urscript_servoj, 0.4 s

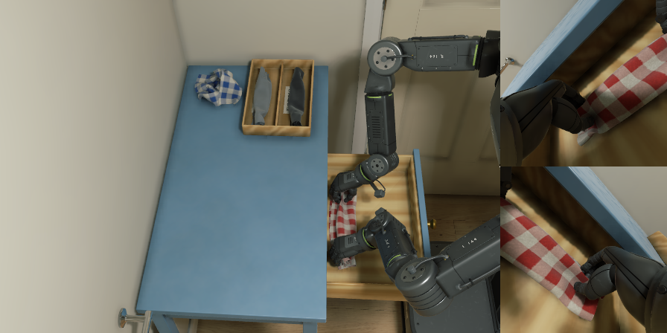R joints 84 16 -145 100 -164 56 -45, 465 -99 683, 4 0 -100, 100 0 4, 9, tips 13 30 104, 18 51 105, 3 52 105, -11 52 102, -23 55 92. L joints 64 30 -116 100 12 -64 108, 465 89 683, 4 0 -100, -100 -1 -4, 13, tips 13 -27 104, 18 -52 105, 4 -53 105, -11 -54 102, -23 -55 92. Torso joints 695. Base. Camera 545 888 2154, 11 -60 -79, -99 -9 -8
servoj([1.4582, 0.2771, -2.5394, 1.7495, -2.8591, 0.9799, -0.7786]) # right
rq_move(227) # right
set_thumb([0.013, 0.030, 0.104]) # right
set_index([0.018, 0.051, 0.105]) # right
set_middle([0.003, 0.052, 0.105]) # right
set_ring([-0.011, 0.052, 0.102]) # right
set_little([-0.023, 0.055, 0.092]) # right
servoj([1.1182, 0.5158, -2.0292, 1.7391, 0.2024, -1.1101, 1.8866]) # left
rq_move(214) # left
set_thumb([0.013, -0.027, 0.104]) # left
set_index([0.018, -0.052, 0.105]) # left
set_middle([0.004, -0.053, 0.105]) # left
set_ring([-0.011, -0.054, 0.102]) # left
set_little([-0.023, -0.055, 0.092]) # left
set_torso([0.695])
set_base([0.000, 0.000, 0.0000])

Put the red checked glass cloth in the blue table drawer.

servoj([1.4437, 0.2910, -2.5195, 1.7456, -2.8619, 0.9848, -0.8019]) # right
rq_move(161) # right
set_thumb([0.012, 0.016, 0.105]) # right
set_index([0.018, 0.060, 0.106]) # right
set_middle([0.003, 0.060, 0.106]) # right
set_ring([-0.011, 0.057, 0.102]) # right
set_little([-0.023, 0.059, 0.092]) # right
servoj([1.1162, 0.5145, -2.0300, 1.7354, 0.2025, -1.1081, 1.8867]) # left
rq_move(159) # left
set_thumb([0.012, -0.015, 0.104]) # left
set_index([0.018, -0.060, 0.105]) # left
set_middle([0.003, -0.057, 0.105]) # left
set_ring([-0.011, -0.058, 0.102]) # left
set_little([-0.023, -0.060, 0.092]) # left
set_base([0.000, 0.000, -0.0002])
